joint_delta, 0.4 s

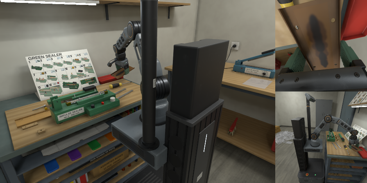R joints 17 27 91 -13 47 -103, 563 -191 108, 20 -24 -95, 98 9 18, 81. Torso joints 430. Base. Camera -452 576 467, 68 -62 -39, -68 -74 -2

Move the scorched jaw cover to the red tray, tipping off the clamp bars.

R481695215612578489489 B500500500
